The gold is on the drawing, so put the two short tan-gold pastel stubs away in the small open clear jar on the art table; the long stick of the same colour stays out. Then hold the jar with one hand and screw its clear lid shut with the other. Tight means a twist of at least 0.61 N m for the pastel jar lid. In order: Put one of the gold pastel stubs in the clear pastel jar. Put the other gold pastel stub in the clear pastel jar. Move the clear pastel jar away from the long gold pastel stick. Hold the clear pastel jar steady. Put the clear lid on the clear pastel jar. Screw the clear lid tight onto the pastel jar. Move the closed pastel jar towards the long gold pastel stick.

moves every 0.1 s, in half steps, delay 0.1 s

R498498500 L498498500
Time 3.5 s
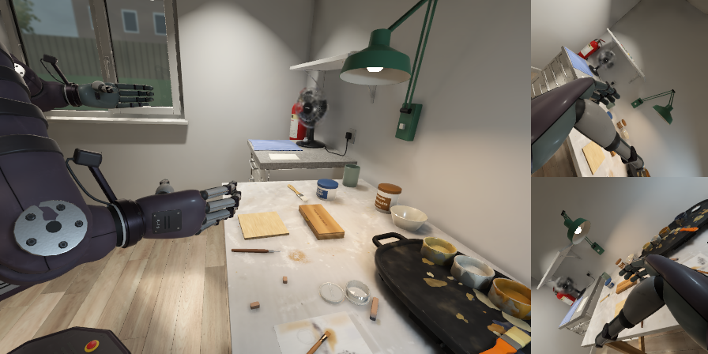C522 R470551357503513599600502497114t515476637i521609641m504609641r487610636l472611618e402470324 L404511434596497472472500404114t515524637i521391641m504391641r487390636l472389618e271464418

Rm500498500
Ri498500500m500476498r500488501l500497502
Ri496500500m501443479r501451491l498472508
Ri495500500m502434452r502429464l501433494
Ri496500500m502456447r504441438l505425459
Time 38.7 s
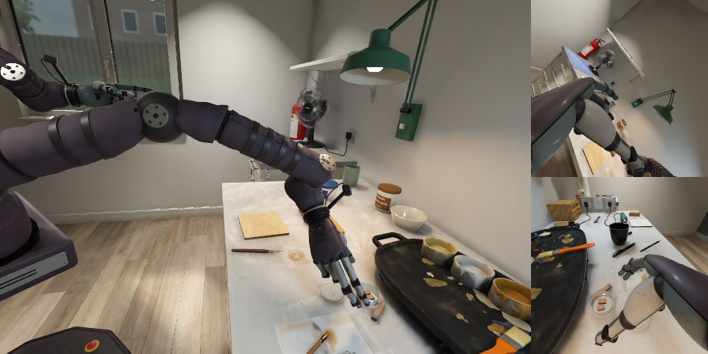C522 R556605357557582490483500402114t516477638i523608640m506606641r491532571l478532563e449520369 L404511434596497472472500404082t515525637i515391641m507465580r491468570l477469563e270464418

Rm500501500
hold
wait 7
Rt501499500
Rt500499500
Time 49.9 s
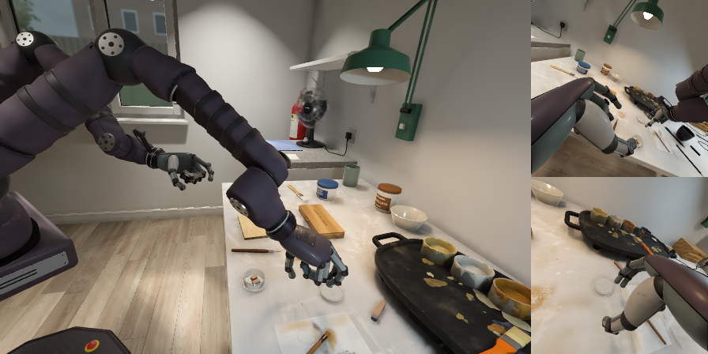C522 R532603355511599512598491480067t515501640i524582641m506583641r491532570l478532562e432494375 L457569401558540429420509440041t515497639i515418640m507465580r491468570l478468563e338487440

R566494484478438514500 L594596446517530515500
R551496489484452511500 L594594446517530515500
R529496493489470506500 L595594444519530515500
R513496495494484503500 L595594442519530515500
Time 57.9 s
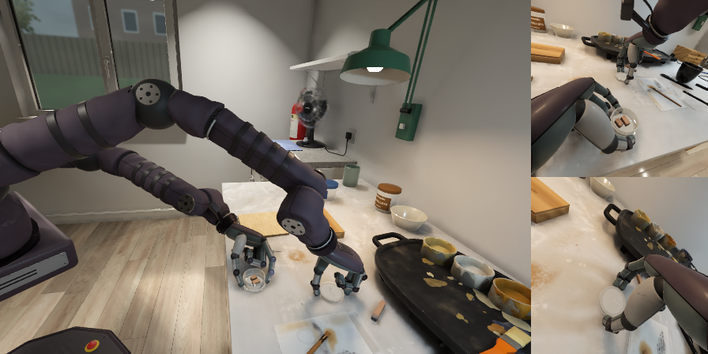C522 R545615359500600500598500519057t515503640i524573641m506575641r491532570l478532562e445515374 L499615365517564425403500478031t516491640i515429640m507462566r491464558l477464552e375555417

Ri500497500r500500496
Rt500504500r500500496l500501497
Rr500501497
hold
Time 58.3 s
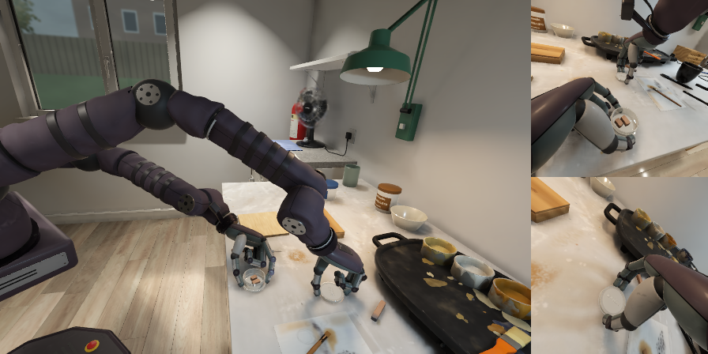C522 R545615359500600500598500519054t516504640i524573641m506574640r491533565l478533559e445515374 L499615365517564425403500478031t516491640i515429640m507462566r491464558l477464552e375555417

hold
R496500501 Lt499481498i502519495
R496492501
R496478501
R494460501
R483446497500498500500
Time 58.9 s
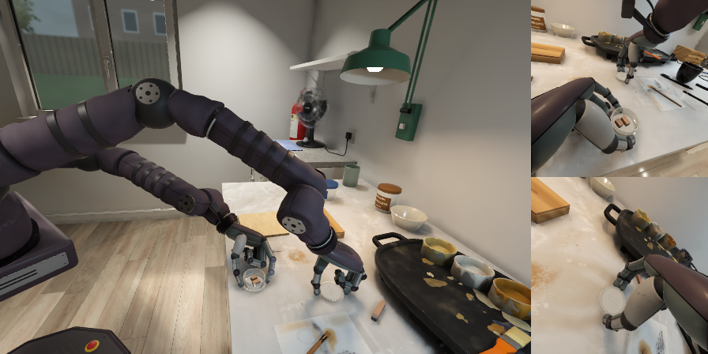C522 R545614359500600500598500519054t515505640i524574641m506574640r491534564l478533558e445514374 L499615365517564425403500478031t516491640i515429640m507462566r491464558l477464552e375555417

R469442496
R441450490500496500500
R414462487500496500500t499504499m500498500r500500499l500500499
R394472487500494500500
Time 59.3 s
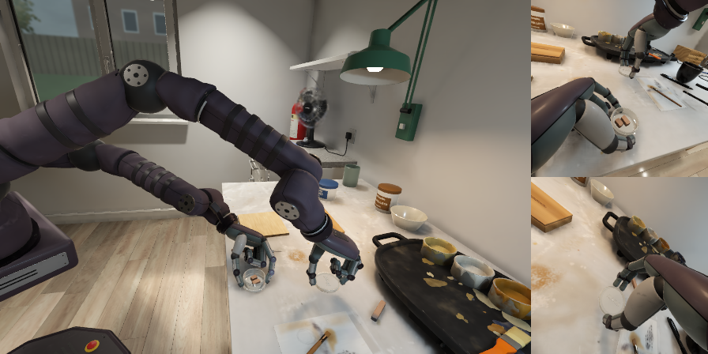C522 R540606358500600500598500520054t515505640i524574641m506574640r491534564l478533558e441507373 L499615365517564425403500478031t516491640i515429640m507462566r491464558l477464552e375555417

R381480485500494500500
R377484484500494500500e441412454
R375486484500494500500t500503500i500497499m500497499e439418446 Le500508500
R377486486500494502500i500498500e438426440
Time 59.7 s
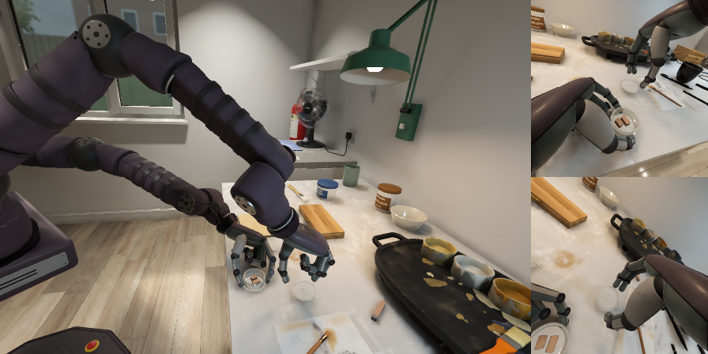C522 R522603355501600500597499523048t515508639i524571640m506572640r491534563l478533557e432491367 L499615365517564425403500478031t516491640i515429640m507462566r491464558l477464552e375555417

R396488487t500503500i500496500m500496500r500498507l500499506e447442445
R433492492500496502500t500504501i500496501m500496501
Rt500504500i500496500m500496501
Rt500505500i500495500m500496500l500500501
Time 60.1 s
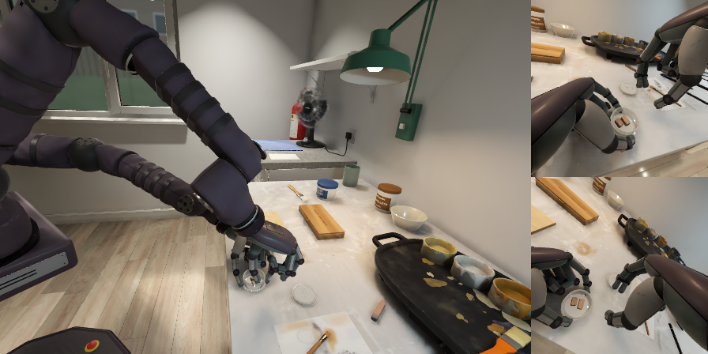C522 R507601354501600500597499525039t515512640i524567641m506567640r491532569l478532562e423480357 L499615365517564425403500478031t516491640i515429640m507462566r491464558l477464552e375556417

R496498499t500505500i500495500m500495500
Rt500505500i500495500m500495500
Rt500505500i500495500m500495500
Rt500505500i500495500m500495500
